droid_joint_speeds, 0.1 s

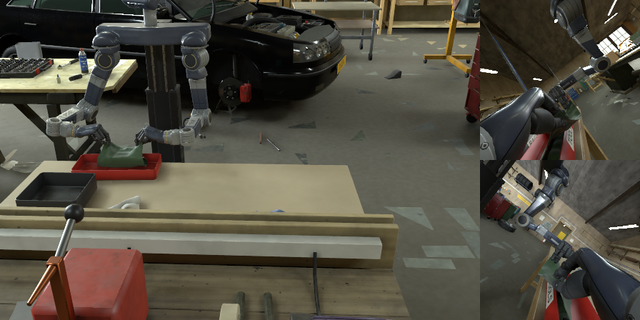R joints 86 29 -78 85 105 -103 -91, 338 -174 913, -5 64 -76, -5 76 64, 0, tips 15 39 125, 23 48 125, 8 48 126, -10 43 56, -22 42 51. L joints 70 2 -74 89 90 -90 -90, 333 -32 910, -6 -77 -64, 4 64 -77, 0, tips 14 -41 126, 24 -49 125, 6 -48 126, -10 -43 56, -22 -42 51. Torso joints 618. Base. Camera 2271 531 1744, -90 -5 -43, -5 100 -1

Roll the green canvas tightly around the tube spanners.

[0.02, -0.01, -0.01, 0.00, -0.01, -0.01, -0.01, 1.00, 0.000, 0.000, 0.000, 0.000, 0.000, 0.000, 0.000, 0.000, 0.000, 0.000, 0.000, 0.000, 0.000, 0.000, 0.000, 0.06, -0.09, 0.03, 0.00, -0.09, -0.09, -0.03, 1.00, 0.000, 0.000, 0.000, 0.000, 0.000, 0.000, 0.000, 0.000, 0.000, 0.000, 0.000, 0.000, 0.000, 0.000, 0.000, 0.000, 0.000, 0.000, 0.00]
